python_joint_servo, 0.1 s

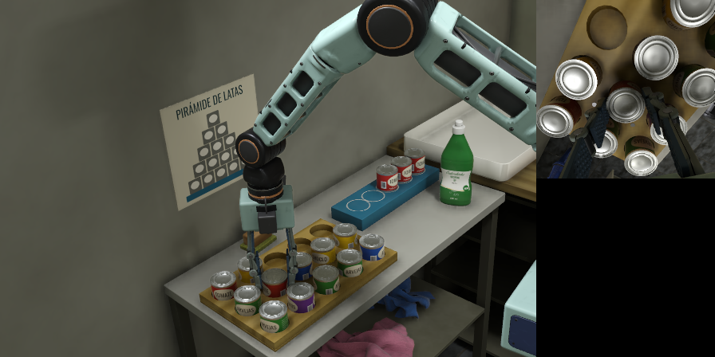R joints -25 46 -15 95 17 41 53, 548 127 54, 1 0 -100, -78 -62 -1, 49. Torso joints 330. Camera -126 871 795, 59 -66 -47, -78 -62 -9
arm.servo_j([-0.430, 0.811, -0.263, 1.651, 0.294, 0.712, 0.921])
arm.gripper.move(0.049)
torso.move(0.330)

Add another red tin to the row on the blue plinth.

arm.servo_j([-0.431, 0.801, -0.266, 1.654, 0.291, 0.719, 0.922])
arm.gripper.move(0.041)
